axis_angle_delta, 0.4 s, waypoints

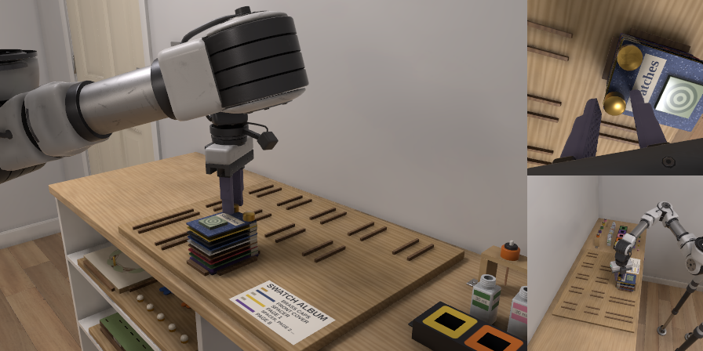R 616 18 110, 0 0 -100, -87 -49 0, 31. Base. Camera 127 -674 448, 60 73 -32, 77 -64 -2

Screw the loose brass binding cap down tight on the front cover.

position: 0.0 0.1 0.0; rotation: 0.00 0.00 1.00 53.8
base: 0.0 0.0 0.0
